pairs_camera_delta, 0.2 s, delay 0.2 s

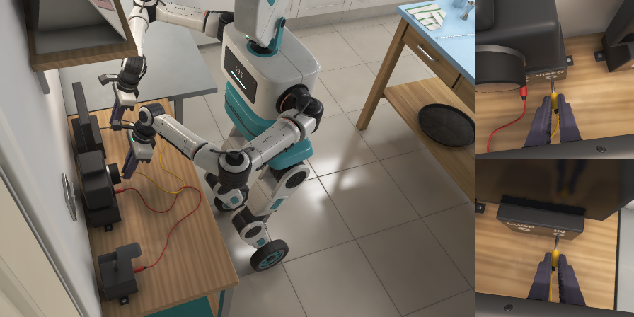R -438 -124 1514, -41 68 61, -36 -74 57, 12. L -360 47 1386, -44 67 60, -35 -74 57, 12. Base. Camera 2061, 8 -63 -77

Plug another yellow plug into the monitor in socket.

R: position x=-10 y=+3 z=-3 rotation rx=+0.0 ry=+0.0 rz=+0.1 grip=-12 | L: position x=-10 y=+2 z=-2 rotation rx=+0.0 ry=-0.1 rz=+0.0 grip=-12
